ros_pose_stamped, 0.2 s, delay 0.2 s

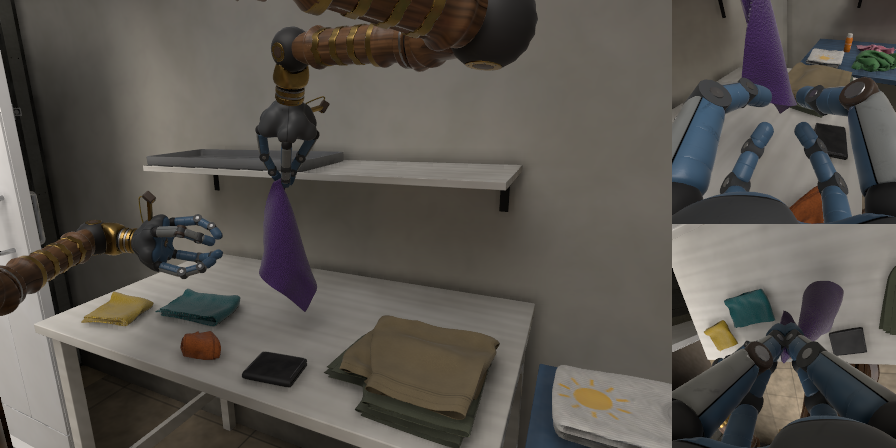R 640 -46 395, 26 30 -92, -80 -46 -38, 1, tips 0 -7 182, 9 2 183, 2 13 183, -12 0 181. L 528 94 239, 37 -92 -9, -65 -33 69, 44, tips 0 32 179, 32 0 179, 0 -32 179, -32 0 179. Base. Camera -216 -629 545, 85 45 -25, 46 -89 -3
right_pose: {position: {x: 0.6399, y: -0.0463, z: 0.3955}, orientation: {x: -0.854, y: 0.480, z: -0.041, w: 0.199}}
right_gripper: {position: 0.0010}
right_thumb: {thumb_x: 0.0000, thumb_y: -0.0073, thumb_z: 0.1824}
right_index: {index_x: 0.0092, index_y: 0.0016, index_z: 0.1832}
right_middle: {middle_x: 0.0023, middle_y: 0.0133, middle_z: 0.1826}
right_ring: {ring_x: -0.0121, ring_y: -0.0004, ring_z: 0.1811}
left_pose: {position: {x: 0.5278, y: 0.0940, z: 0.2395}, orientation: {x: 0.722, y: -0.155, z: 0.378, w: 0.558}}
left_gripper: {position: 0.0438}
left_thumb: {thumb_x: 0.0000, thumb_y: 0.0318, thumb_z: 0.1787}
left_index: {index_x: 0.0317, index_y: -0.0001, index_z: 0.1790}
left_middle: {middle_x: 0.0000, middle_y: -0.0316, middle_z: 0.1791}
left_ring: {ring_x: -0.0317, ring_y: 0.0002, ring_z: 0.1790}
base: {forward: 0.0000, left: 0.0000, turn_left: 0.000}

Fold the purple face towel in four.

right_pose: {position: {x: 0.6387, y: -0.0468, z: 0.3963}, orientation: {x: -0.892, y: 0.404, z: -0.058, w: 0.192}}
right_gripper: {position: 0.0000}
right_thumb: {thumb_x: 0.0000, thumb_y: 0.0163, thumb_z: 0.1699}
right_index: {index_x: -0.0228, index_y: 0.0004, index_z: 0.1642}
right_middle: {middle_x: -0.0002, middle_y: -0.0179, middle_z: 0.1623}
right_ring: {ring_x: 0.0164, ring_y: 0.0001, ring_z: 0.1627}
left_pose: {position: {x: 0.5335, y: 0.0817, z: 0.2371}, orientation: {x: 0.719, y: -0.165, z: 0.374, w: 0.562}}
left_gripper: {position: 0.0443}
left_thumb: {thumb_x: 0.0000, thumb_y: 0.0313, thumb_z: 0.1785}
left_index: {index_x: 0.0321, index_y: 0.0000, index_z: 0.1791}
left_middle: {middle_x: 0.0000, middle_y: -0.0320, middle_z: 0.1793}
left_ring: {ring_x: -0.0320, ring_y: 0.0002, ring_z: 0.1792}
base: {forward: 0.0001, left: -0.0001, turn_left: 0.000}
